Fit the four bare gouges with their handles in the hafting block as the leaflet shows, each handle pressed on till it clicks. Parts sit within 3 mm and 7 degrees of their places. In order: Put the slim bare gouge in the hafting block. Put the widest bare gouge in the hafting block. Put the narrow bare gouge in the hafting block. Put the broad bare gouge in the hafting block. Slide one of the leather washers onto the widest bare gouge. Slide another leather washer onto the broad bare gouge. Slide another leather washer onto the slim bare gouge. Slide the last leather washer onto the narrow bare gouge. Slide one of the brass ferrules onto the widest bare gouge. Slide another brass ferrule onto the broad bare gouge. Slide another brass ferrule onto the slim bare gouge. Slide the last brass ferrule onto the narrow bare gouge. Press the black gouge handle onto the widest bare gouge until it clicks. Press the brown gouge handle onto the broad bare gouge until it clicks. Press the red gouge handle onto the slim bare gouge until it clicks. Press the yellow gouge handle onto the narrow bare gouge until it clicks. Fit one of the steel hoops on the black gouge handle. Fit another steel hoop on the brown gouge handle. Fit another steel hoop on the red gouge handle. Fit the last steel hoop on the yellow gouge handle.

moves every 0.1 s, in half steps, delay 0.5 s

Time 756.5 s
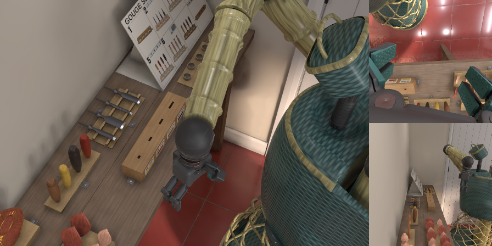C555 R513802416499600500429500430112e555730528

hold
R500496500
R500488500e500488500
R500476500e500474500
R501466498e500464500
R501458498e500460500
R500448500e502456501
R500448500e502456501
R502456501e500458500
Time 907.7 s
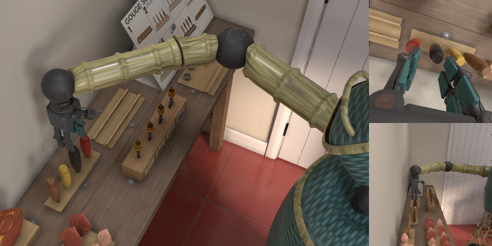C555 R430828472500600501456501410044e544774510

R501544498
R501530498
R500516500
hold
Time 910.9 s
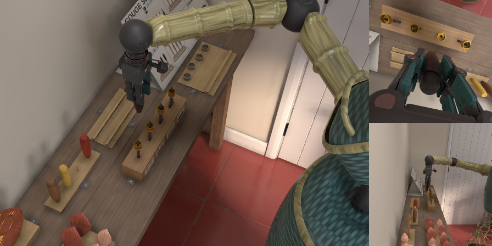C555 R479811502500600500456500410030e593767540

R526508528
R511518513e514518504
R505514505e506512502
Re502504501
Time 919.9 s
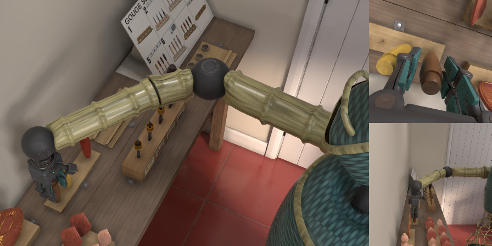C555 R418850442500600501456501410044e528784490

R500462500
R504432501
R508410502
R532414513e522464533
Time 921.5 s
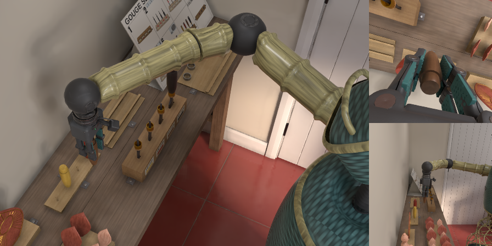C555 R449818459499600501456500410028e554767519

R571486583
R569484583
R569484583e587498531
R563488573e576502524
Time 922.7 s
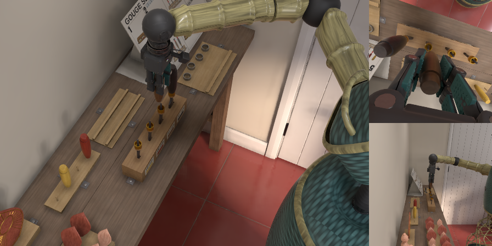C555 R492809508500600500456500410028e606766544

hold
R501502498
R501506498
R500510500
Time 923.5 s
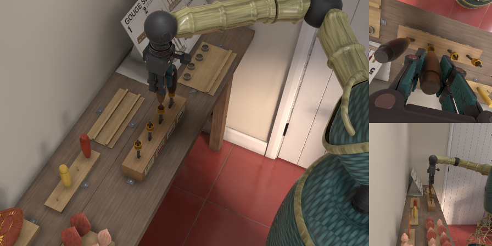C555 R493812509500600501456500410028e607767545

R500510500
R500510500
R501510498
R501510498
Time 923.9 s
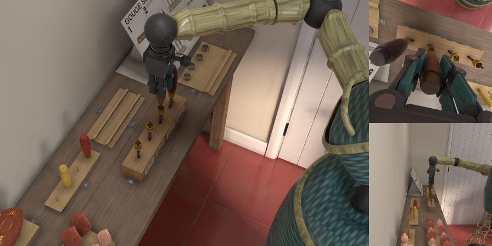C555 R493814509500600501456500410028e607768545

R500510500
R500508500
R500510500
R499510498
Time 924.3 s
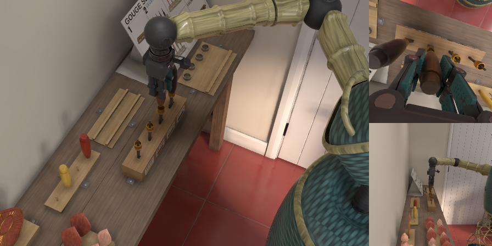C555 R493816509500600501456501410028e607769545

R499510498
R500510500
R500510500
R500510500
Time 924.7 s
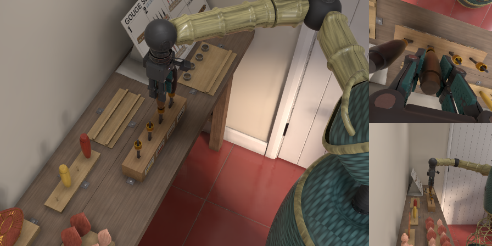C555 R493819509500600501456500410028e607770545

R501510498
R501510498
R500510500
R500514500
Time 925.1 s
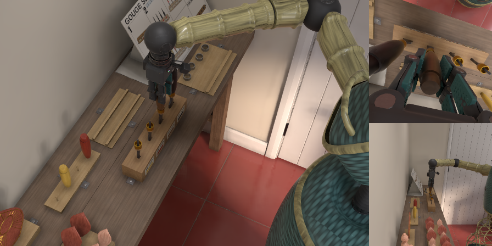C555 R493821509500600501456501410028e607771545

R498500499
hold
hold
R501500498
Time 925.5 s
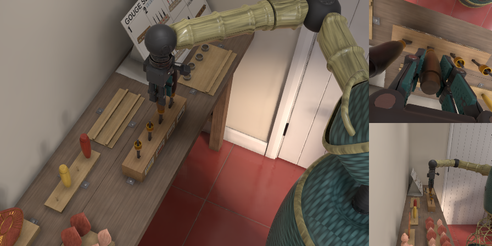C555 R493823509500600501456501410028e607772545

hold
hold
R501500498
R501500496498500499515
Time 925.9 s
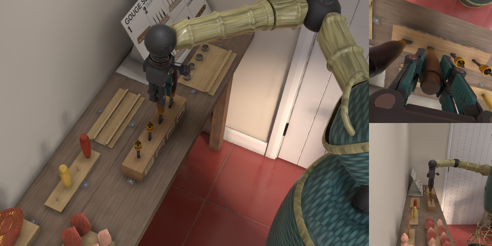C555 R493823509500600501456501410028e607772545

hold
hold
hold
R500496500
R500482500
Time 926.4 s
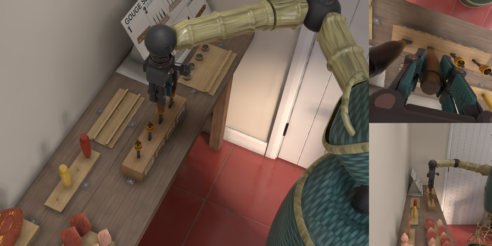C555 R493823509500600501456501410028e607772545

R500464500
R496438499
R489422495e485464494
R465428483e460470487
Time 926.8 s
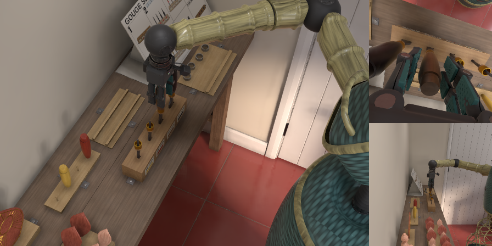C555 R493823508500600500456500410044e607772545

R439450471
R420486464
R415518461
R417536461
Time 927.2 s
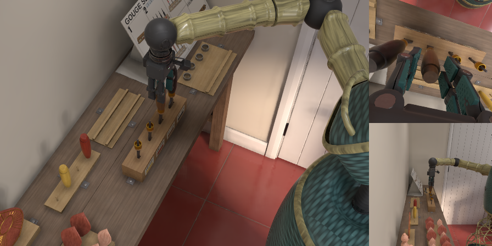C555 R493818509500600500456500410044e607768545

R421546462e425526470
R423552461
R423554461
R423554461
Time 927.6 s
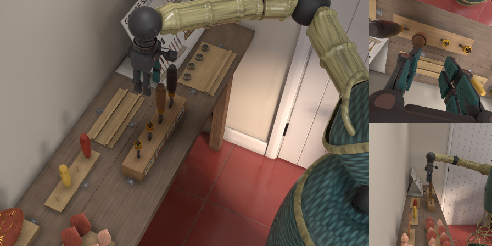C555 R484804504500600500456500410044e594762541

R423554461
R425552463
R428548466
R442540470e450530462
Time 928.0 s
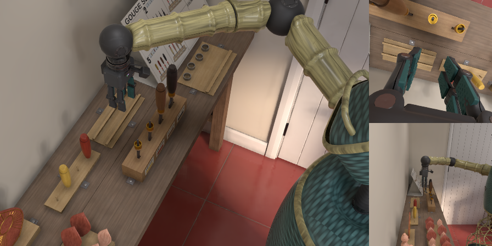C555 R464814495501600500456500410044e577766534

R458532479
R480518490
hold
hold
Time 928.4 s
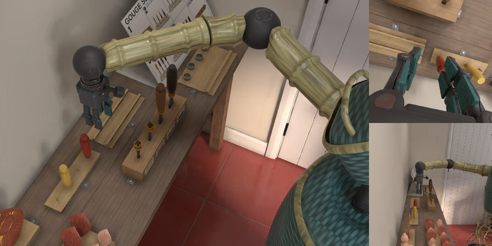C555 R447825487501600500456500410044e560771524

R499518498
R496538493500498500500
R496550493
R499552498
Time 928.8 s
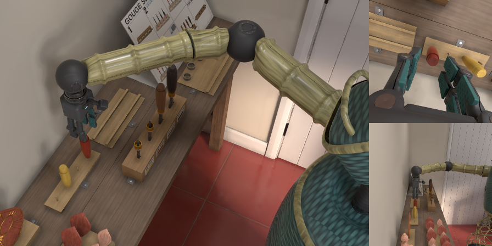C555 R437832482501600500456500410044e552775517

R500554500
R500552500
R500542500
R500528500
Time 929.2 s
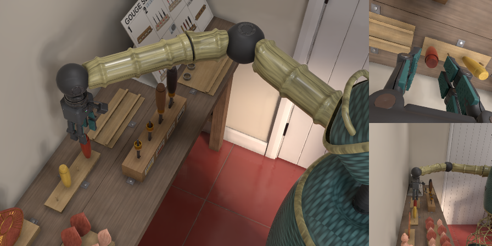C555 R437836482500600500457500410044e551777517

R502514501
hold
hold
R501498498499500502460
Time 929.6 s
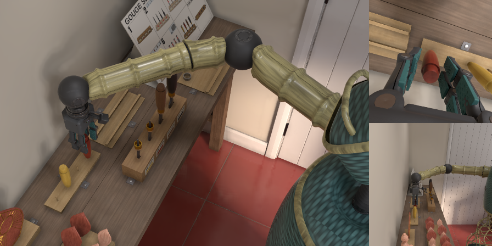C555 R436847482501600500457500410044e551783516

R500500500499500502460
R500500500500500500460
R500500500500500500472
R498496499
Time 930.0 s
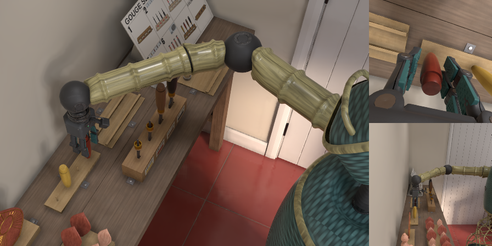C555 R436852482501600500457500410044e551785516

R500480500
R500456500
R502428501e503468505
R510410501e506462508
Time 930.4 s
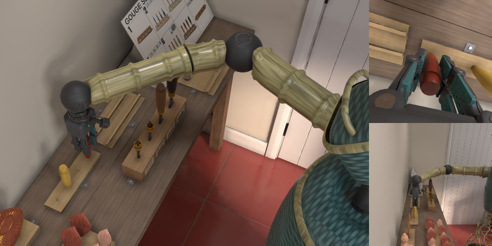C555 R437852482500600500457500410027e551785517

R537412508
R566422516
R586438519
R589440522
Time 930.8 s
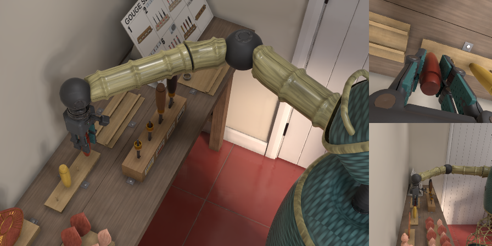C555 R436847482499600500457500410027e551782517

R590444520
R592446518e577480543
R594448521
R594456521
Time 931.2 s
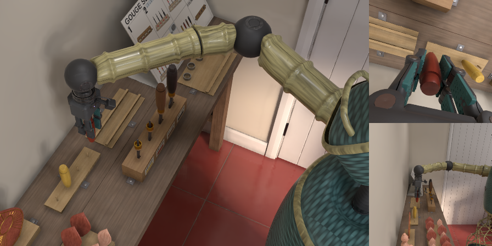C555 R444829483499600501457500410027e558773523

R587476517
R571494513
R544514507
R522524504
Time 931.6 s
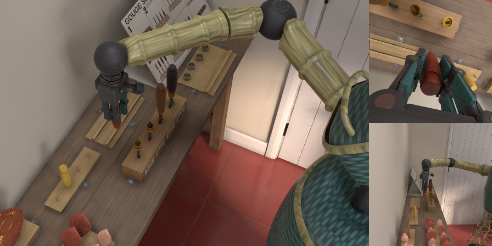C555 R461818487498600500457500410027e576767533

R508518500e505518503
Re498508499
hold
hold
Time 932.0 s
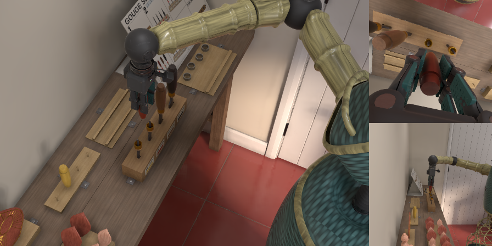C555 R482810491499600500457500410027e592764540

R498500499
R498502499
R498504499
R500508500
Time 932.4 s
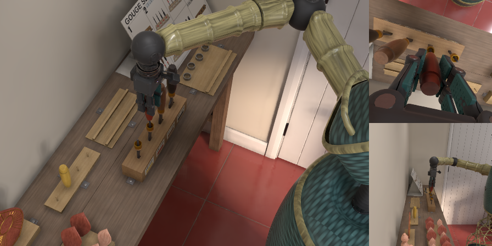C555 R485813492500600500457500410027e595766541

R500510500
R500510500
R500510500
R501510498
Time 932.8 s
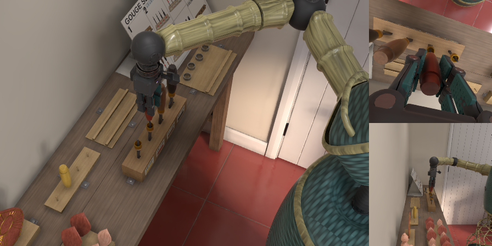C555 R485814492500600500457500410027e595766541

R501510498
R500510500
R500510500
R500510500
